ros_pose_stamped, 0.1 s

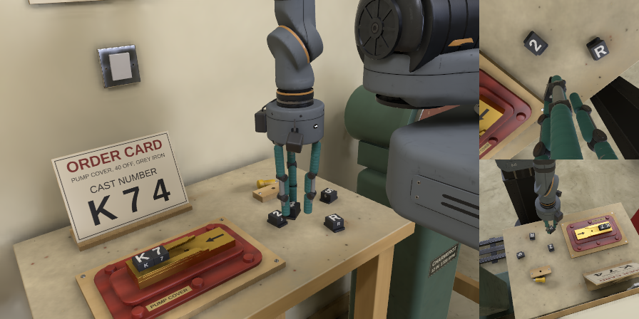R 403 70 946, 0 0 -100, -1 -100 0, 33. Base. Camera -86 520 1318, 77 -51 -38, -58 -82 -6
pose: {position: {x: 0.4031, y: 0.0700, z: 0.9459}, orientation: {x: -1.000, y: 0.003, z: 0.001, w: 0.000}}
gripper: {position: 0.0330}
base: {forward: 0.0000, left: 0.0000, turn_left: 0.000}

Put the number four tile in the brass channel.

pose: {position: {x: 0.4248, y: 0.1249, z: 0.9489}, orientation: {x: -0.981, y: -0.192, z: 0.001, w: 0.000}}
gripper: {position: 0.0244}
base: {forward: 0.0000, left: 0.0001, turn_left: 0.000}
